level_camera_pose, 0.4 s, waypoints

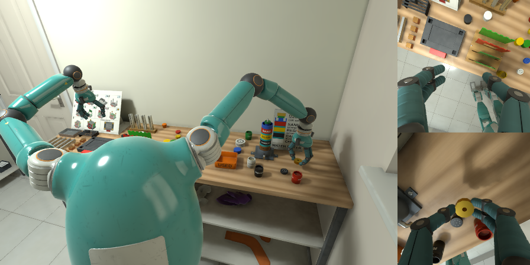R 442 648 836, 0 100 0, 61 0 -79, 27, tips 0 -22 145, 12 21 147, -12 22 147. L -559 424 997, 1 97 26, 100 -1 0, 70, tips 0 44 145, 12 -43 146, -12 -43 146. Base. Camera 708, -3 49 87, 100 6 0
R610662459500600500561500421027t500500500i500500500m500500500 L360606499501597526600499500070t500500500i500500500m500500500 B500500500

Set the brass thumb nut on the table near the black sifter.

R611671458501600501560500420012t500515495i500489496m500488496 L360606499501597525600499500070i500501500m500501500
